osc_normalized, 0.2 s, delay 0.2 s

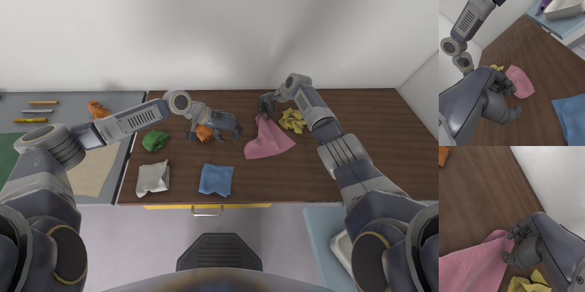R 678 -216 840, -13 -8 -99, 84 52 -15, 26, tips 16 26 124, 21 67 126, 4 67 125, -13 68 122, -28 70 109. L 477 -34 932, 2 -20 -98, -9 98 -20, 28, tips 14 -26 124, 21 -69 125, 4 -69 125, -12 -69 122, -28 -71 109. Base. Head 0 57. Camera 105 0 1470, 54 0 -84, 0 -100 0

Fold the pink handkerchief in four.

[-0.011, -0.013, 0.050, 0.008, -0.006, 0.023, 0.46, 0.000, 0.000, 0.000, 0.000, 0.000, 0.000, 0.000, 0.000, 0.000, 0.000, 0.000, 0.000, 0.000, 0.000, 0.000, 0.002, -0.023, -0.010, 0.008, 0.002, 0.049, 0.75, 0.001, -0.024, -0.012, 0.000, 0.017, -0.006, 0.000, 0.008, -0.003, 0.000, 0.000, 0.000, 0.000, 0.000, 0.000, 0.000, 0.000, 0.000, 0.000, 0.000]
